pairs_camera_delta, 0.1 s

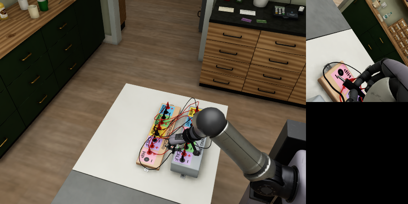R 95 225 1241, -7 68 73, -97 -21 10, 0, tips 15 29 90, 16 47 91, 6 37 53, -8 36 47. Base. Camera 1185, 1 -72 -69

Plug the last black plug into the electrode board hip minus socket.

position x=-26 y=-7 z=+8 rotation rx=+12.0 ry=-0.3 rz=-3.1 grip=-1 thumb thumb_x=+3 thumb_y=+22 thumb_z=-15 index index_x=+6 index_y=-22 index_z=-19 middle middle_x=+0 middle_y=+0 middle_z=+0 ring ring_x=+0 ring_y=+0 ring_z=+0 | base forward=+0 left=+0 turn_left=+0.0
